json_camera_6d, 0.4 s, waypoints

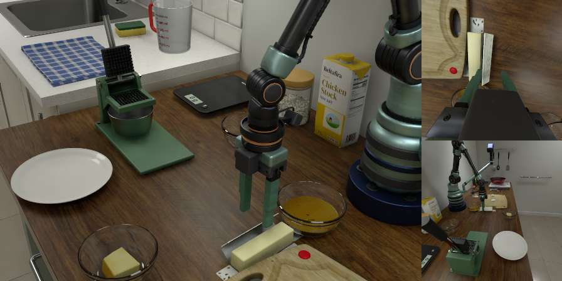R 78 122 832, -1 87 50, -64 -39 66, 44. Camera 1435, 0 -86 -50
{"arm": {"position": [0.078, 0.122, 0.832], "rotation": [-0.769, 0.313, -0.558, -0.640, -0.392, 0.661], "gripper": 0.044}}

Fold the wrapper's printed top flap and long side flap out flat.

{"arm": {"position": [0.058, 0.119, 0.858], "rotation": [-0.768, 0.312, -0.559, -0.640, -0.391, 0.662], "gripper": 0.044}}
